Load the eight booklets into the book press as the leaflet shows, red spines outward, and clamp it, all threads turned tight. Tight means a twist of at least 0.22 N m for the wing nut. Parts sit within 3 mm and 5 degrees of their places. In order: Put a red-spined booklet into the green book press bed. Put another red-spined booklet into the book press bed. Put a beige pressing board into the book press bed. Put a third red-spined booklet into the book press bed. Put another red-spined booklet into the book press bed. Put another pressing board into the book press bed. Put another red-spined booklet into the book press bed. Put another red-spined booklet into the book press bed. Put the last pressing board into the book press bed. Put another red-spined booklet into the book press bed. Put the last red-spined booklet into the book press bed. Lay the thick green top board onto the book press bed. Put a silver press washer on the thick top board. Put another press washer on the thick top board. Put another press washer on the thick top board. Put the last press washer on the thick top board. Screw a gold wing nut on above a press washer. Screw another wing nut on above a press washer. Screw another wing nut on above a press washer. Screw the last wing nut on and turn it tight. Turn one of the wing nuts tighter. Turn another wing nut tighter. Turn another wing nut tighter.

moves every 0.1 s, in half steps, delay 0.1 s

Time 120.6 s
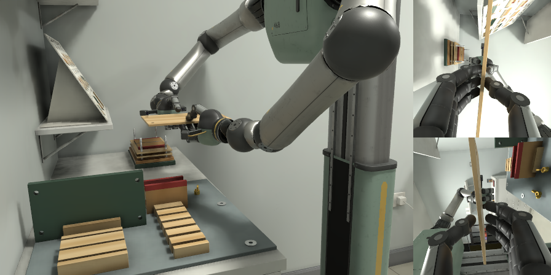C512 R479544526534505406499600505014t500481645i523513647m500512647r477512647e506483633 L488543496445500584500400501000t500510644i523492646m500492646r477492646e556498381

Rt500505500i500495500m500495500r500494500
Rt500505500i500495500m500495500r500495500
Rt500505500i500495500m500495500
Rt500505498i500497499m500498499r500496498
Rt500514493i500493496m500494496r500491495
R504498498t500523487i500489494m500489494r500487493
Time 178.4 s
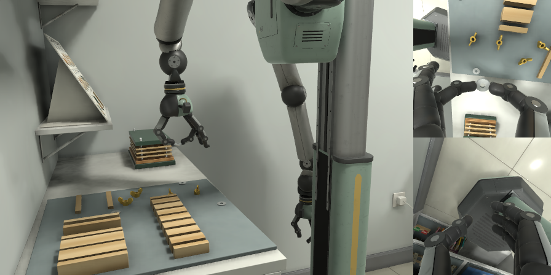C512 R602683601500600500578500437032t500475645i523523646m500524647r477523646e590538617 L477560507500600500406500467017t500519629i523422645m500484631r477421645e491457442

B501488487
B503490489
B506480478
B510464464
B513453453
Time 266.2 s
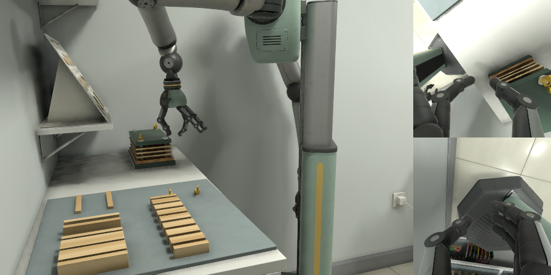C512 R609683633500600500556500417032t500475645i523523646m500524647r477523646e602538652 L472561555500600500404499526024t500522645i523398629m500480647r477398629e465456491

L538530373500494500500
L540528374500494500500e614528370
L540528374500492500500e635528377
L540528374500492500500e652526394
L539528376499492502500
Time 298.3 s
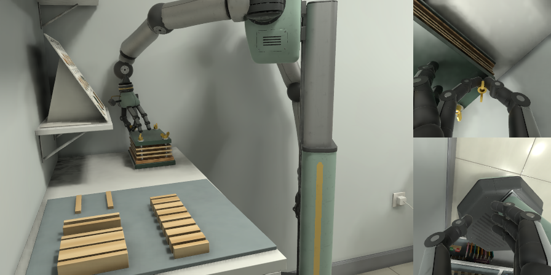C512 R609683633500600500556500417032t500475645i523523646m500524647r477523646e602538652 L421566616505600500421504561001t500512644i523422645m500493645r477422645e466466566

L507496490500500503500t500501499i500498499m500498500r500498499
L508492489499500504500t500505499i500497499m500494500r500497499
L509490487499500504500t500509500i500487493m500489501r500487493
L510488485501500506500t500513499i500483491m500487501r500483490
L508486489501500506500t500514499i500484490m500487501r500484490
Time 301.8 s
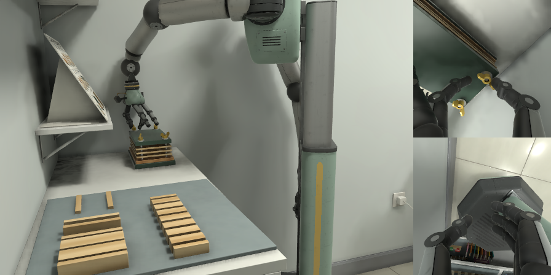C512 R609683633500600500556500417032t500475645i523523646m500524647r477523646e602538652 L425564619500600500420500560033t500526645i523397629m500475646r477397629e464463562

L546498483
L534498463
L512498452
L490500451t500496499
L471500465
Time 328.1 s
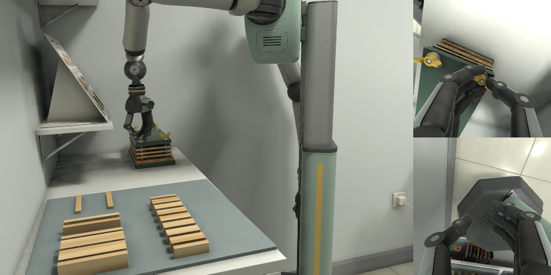C512 R609683633500600500556500417032t500475645i523523646m500524647r477523646e602538652 L439565569500600500420500440011t500514643i523497645m500486648r477498645e458451511

hold
L501502498500526500500t500499500e499490512
L500502500500550500500
L500502500499538502500
hold
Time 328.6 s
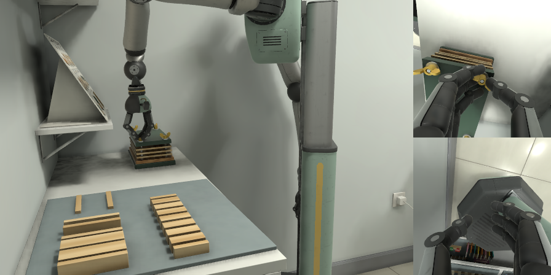C512 R609683633500600500556500417032t500475645i523523646m500524647r477523646e602538652 L439565569500600500409500459011t500515643i523496645m500486648r477498645e458449513

L501502498500502500500
hold
L500502500500504500500
L500502500500526500500e500506497
L500502500500546500500e500508497
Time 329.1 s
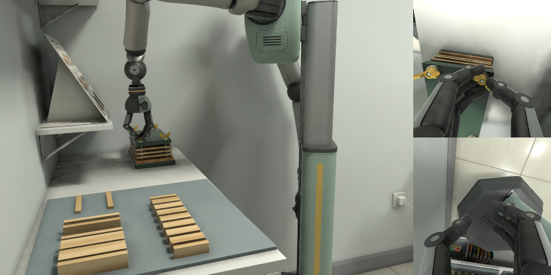C512 R609683633500600500556500417032t500475645i523523646m500524647r477523646e602538652 L439565569500600500406500465011t500515643i523496645m500486648r477498645e458449513

L500502500500536500500
Lt500494499i500497500m500508497r500496500
L500502500t500493498i500498499m500510496
Lr500497499
Lt500493497
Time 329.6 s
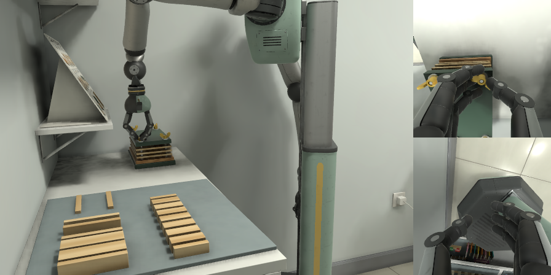C512 R609683633500600500556500417032t500475645i523523646m500524647r477523646e603538653 L438565569500600500402500482014t500516643i523495645m500484648r477495645e458450513

Lt500497499i500495501m500507497r500495500
L503500500t500505501i500487502m500498498r500487502
L503498500t500511502i500482502m500492499r500482502
L502494501t500512502m500491499r500485502
L503478502t500512502m500491499
L503462507500498500500t500509501i500496500m500494499r500496500
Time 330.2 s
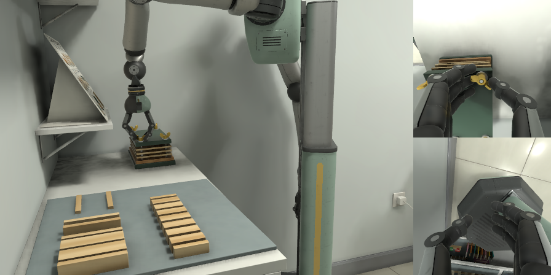C512 R609683633500600500556500417032t500475645i523523646m500524647r477523646e603538653 L438565569500600500401500483026t500522644i523479646m500478647r477479646e458450513

L504456522500478500500t500505500m500498500
L509460543500456500500t500501500m500501500
L510466566500434500500t500498500
L511472579500418500500
L512476584503414500500
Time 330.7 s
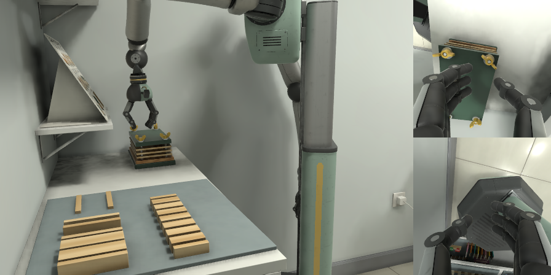C512 R609683633500600500556500417032t500475645i523523646m500524647r477523646e603538653 L439555578500600501411500454037t500529645i523475647m500474646r477475647e458447517

L513476585503412500500e496512558
L515478584503412500500
L513482585503412500500
L513496582502412497500e506510575
L512512584502410497500e510514580
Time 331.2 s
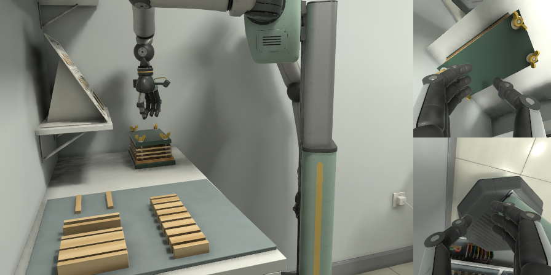C512 R609683633500600500556500417032t500475645i523523646m500524647r477523646e602538652 L442549601499600503473502404035t500527645i523475647m500474646r477475647e457452533

L512530584504412498500e514536578
L513542575504420498500
L510534556503440500500
L506522533503462500500
L504510512502482501500
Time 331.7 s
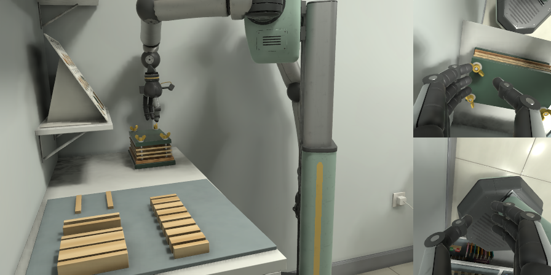C512 R609683633500600500556500417032t500475645i523523646m500524647r477523646e602538652 L444557623499600504546504411035t500527645i523475647m500474646r477475647e460460553

hold
L502498497
L501498498
L501500498500498500500t500498500i500502500m500501500r500502500
L501512498501492498500t500494500i500505500m500505500r500505500
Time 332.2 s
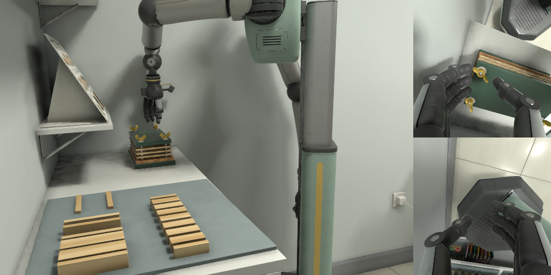C512 R609683633500600500556500417032t500475645i523523646m500524647r477523646e602538652 L445559625498600505553505415035t500527645i523475647m500474646r477475647e461462554

L503524500501486498500t500491500i500508500m500508500r500508500
L503528500501484498500t500489500i500511500m500511500r500511500
L504524501500486500500t500497499i500504500m500505500r500504500
L503516500500490500500t500492497i500504499m500503499r500504499
Lt500486495i500507498m500506498r500507498
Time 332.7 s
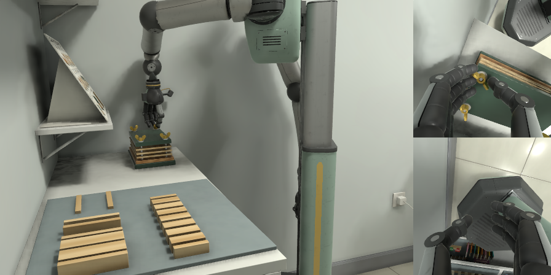C512 R609683633500600500556500417032t500475645i523523646m500524647r477523646e602538652 L445564625499600505562504422017t500518645i523485647m500484647r477485647e462467555

Lt500485495i500507498m500507498r500507498
L501498498502508501500i500506498m500507498r500506498
L500498497500544503500t500489496i500504499m500510497r500504499
L498498499499582504500i500504499m500511497r500503499e502472511
L498500499501600506500t500488495m500512496r500503499
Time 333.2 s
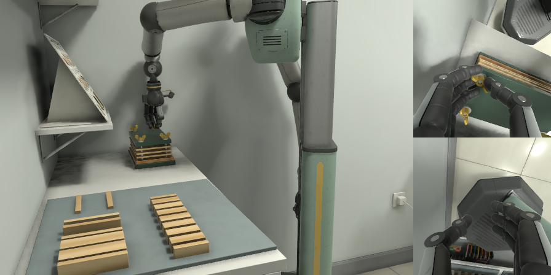C512 R609683633500600500556500417032t500475645i523523646m500524647r477523646e602538652 L445565625499600505552505415011t500511643i523492644m500483647r477491644e462467555

L499500502501606506500t500487494i500503499m500513496r500503499
L499500502501608506500m500514495r500503499
L500500503500608507500t500486493i500502499e505462518
L502500504498608506500t500487495i500501500r500501500
L503500502499606504500t500488495m500513496
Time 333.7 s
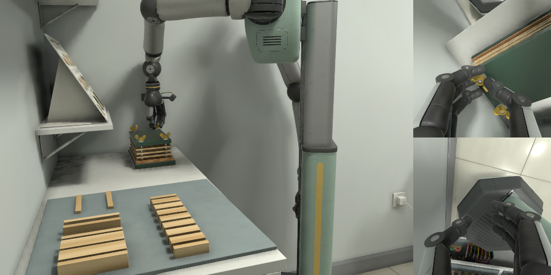C512 R609683633500600500556500417032t500475645i523523646m500524647r477523646e602538652 L444565625498600505459504409010t500511643i523495643m500483647r477495643e462458558

L503500502499606504500t500489496i500499501r500499501e505484511
L505500503501606506500t500490495m500512496e504496508
L505500503501606506500t500491496i500498500m500511496r500498500e504498508
L506500502501608506500t500492496i500498500m500509497r500498500e502502504
L508500503498608506500t500493497i500498501r500498501e501502506
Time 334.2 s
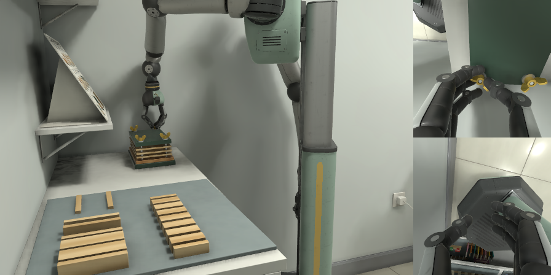C512 R609683633500600500556500417032t500475645i523523646m500524647r477523646e602538652 L443565625498600505402499483011t500511644i523495644m500483647r477495644e463453561

L506500502498608506500t500492497m500510497e499504502
L506500502499608504500t500490496m500511497e500504503
L507500500501608506500i500501500r500501500e500500500
L507500500501608506500m500510497e502496504
L507500500499604504500i500500499e500502503
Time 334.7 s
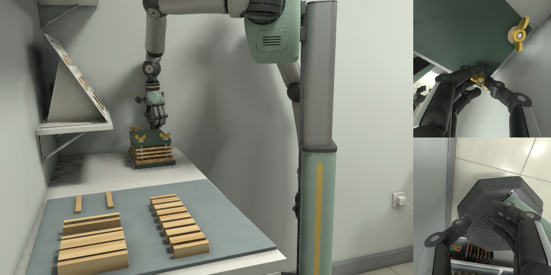C512 R609683633500600500556500417032t500475645i523523646m500524647r477523646e602538652 L444565626498600505431495573011t500512644i523493645m500484647r477493645e464453562

L508500499499588504500t500491496r500499500
L507500497500564503500t500492497i500499500m500508498e500500500
L507500497500538503500m500509497
Lt500490496
Lm500510497r500501499
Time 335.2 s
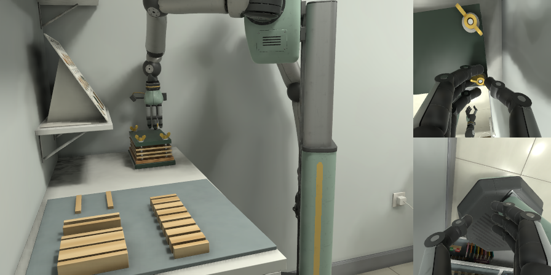C512 R609683633500600500556500417032t500475645i523523646m500524647r477523646e602538652 L444565626498600505491495599013t500513644i523493644m500482647r477493645e464453562

hold
Lr500501500
Lt500495497i500496501m500506498r500495501
L506500495t500506499i500488502m500499499r500488502
L506498495t500513500i500483502m500494499r500483502
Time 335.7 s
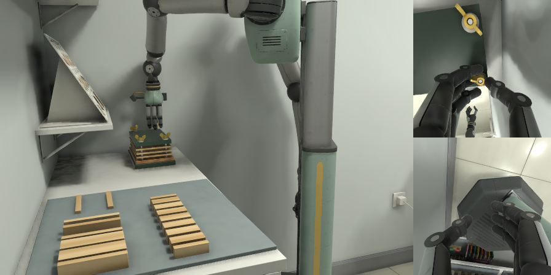C512 R609683633500600500556500417032t500475645i523523646m500524647r477523646e602538652 L444565626498600505490495599014t500513644i523491645m500482647r477491645e464453562

L506494495t500514501m500492500r500486502
L508476496t500513501m500492500r500491501
L509460494t500510500m500495500
L519450487t500506500m500499500
L535448478t500500501
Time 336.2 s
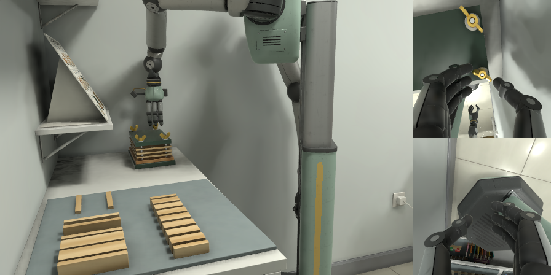C512 R609683633500600500556500417032t500475645i523523646m500524647r477523646e602538652 L445559625498600505493495600038t500529645i523476647m500474646r477475647e463450560

L553450469t500497500
L565454463m500501500
L569458465
L565462467
L547472475
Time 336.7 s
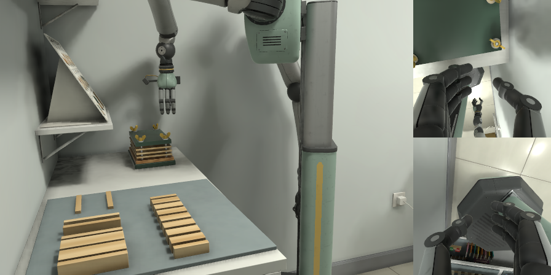C512 R609683633500600500556500417032t500475645i523523646m500524647r477523646e602538652 L461547617498600505493494600035t500528645i523475647m500475646r477475647e462439550

L529482483
L513492492
L505496496
hold
hold
